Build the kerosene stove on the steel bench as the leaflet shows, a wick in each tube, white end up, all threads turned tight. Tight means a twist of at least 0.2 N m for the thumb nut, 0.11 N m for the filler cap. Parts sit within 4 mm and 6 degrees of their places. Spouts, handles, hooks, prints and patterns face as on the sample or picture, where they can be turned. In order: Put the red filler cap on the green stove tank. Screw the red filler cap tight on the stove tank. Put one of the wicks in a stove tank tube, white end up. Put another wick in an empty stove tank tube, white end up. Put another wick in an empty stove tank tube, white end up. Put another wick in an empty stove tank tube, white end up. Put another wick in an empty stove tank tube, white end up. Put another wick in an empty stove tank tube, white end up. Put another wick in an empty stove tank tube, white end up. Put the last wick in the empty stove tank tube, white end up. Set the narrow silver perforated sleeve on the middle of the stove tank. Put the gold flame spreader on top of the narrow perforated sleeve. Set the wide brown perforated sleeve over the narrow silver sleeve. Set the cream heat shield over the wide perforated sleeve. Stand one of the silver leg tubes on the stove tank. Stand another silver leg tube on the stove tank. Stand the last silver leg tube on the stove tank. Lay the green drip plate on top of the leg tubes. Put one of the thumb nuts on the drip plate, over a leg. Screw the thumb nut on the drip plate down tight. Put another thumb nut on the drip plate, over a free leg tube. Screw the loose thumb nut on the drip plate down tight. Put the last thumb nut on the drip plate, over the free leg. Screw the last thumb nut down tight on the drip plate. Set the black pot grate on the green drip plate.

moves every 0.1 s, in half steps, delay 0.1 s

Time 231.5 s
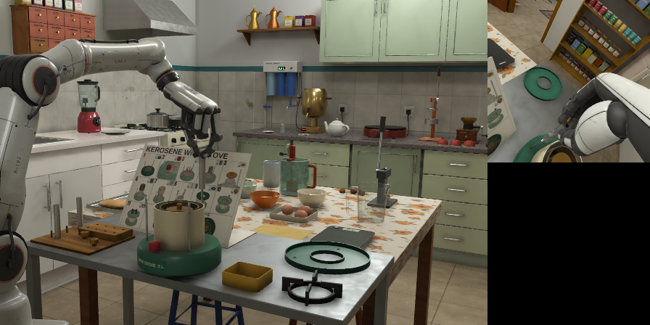C508 R471542599503600500594497467005t521552676i534579678m509578678r486561579l469559572e389495513

R500510498
R500510496
R500510496
R500508496
R500508496
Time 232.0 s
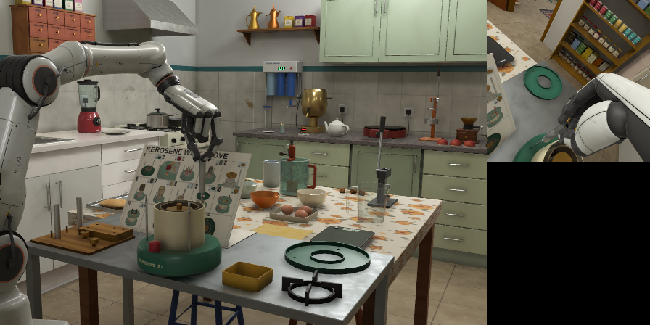C508 R471545598503600499594497467005t521552676i534579678m509578678r486561579l469559572e389495513

R502508496
R502508494
R500510496
R498510498
R498510500
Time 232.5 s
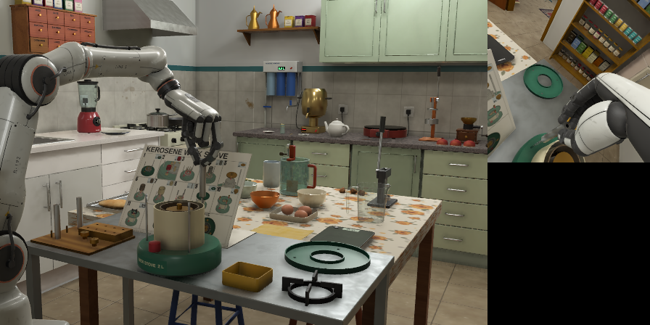C508 R471547598503600499594497467005t521552676i534579678m509578678r486561579l469559572e389495512

R498508498
R500506498
hold
hold
hold
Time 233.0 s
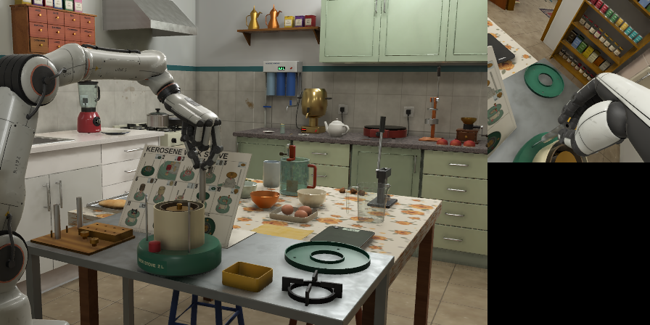C508 R471549598503600499594497467005t521552676i534579678m509578678r486561579l469559572e389495512

R498516500
R496536502
R496554502
R498564500
R498568498
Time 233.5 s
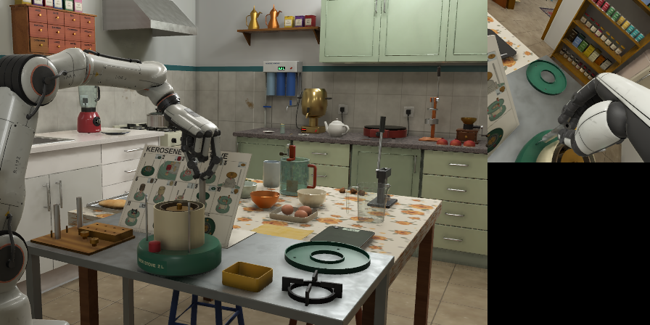C508 R471558598503600499594497467005t521552676i534579678m509578678r486561579l469559572e389495512

R498566498
R498552496
R500538496t502514495m500496498
R500522496
R498516496
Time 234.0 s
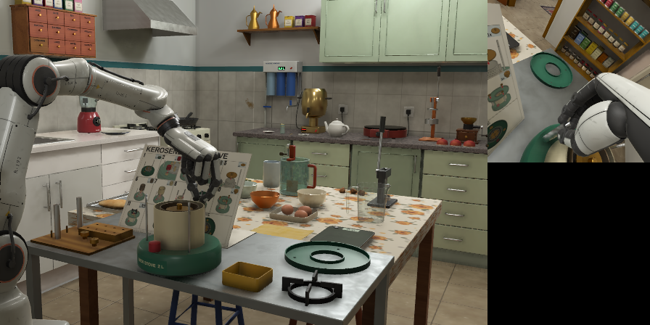C508 R471573599503600499594497467005t522552676i534580678m509578677r486561579l469559572e389495513

R498508496
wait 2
R500500496t501507498i499495498m500498499
Rt499500500i500499500m500499500
R500498496t500499500i500501500m500501500
R500492496t500499500i500502500m500502500
R498470496t500498500i500502500m500503500
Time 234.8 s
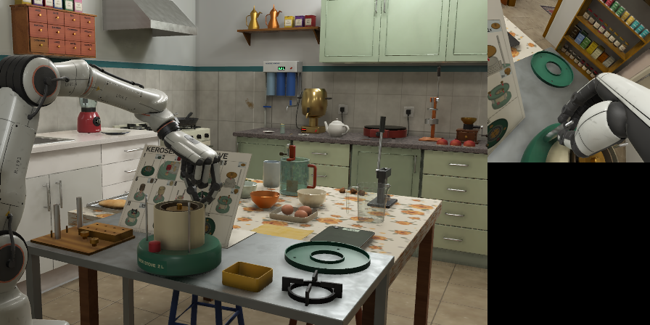C508 R471574598503600499594497467009t522550676i534582678m509579678r486561579l469559572e389495513

R494448498t500498500i500502500m500503500
R474434505500496500500t500492500i500509500m500509500r500498505l501498503
R452440512500492500500t500494500i499508499m500509500l500498504
R431464515500482500500r500498510l501497508
R421492518500472500500i500501500r500499507l500499505
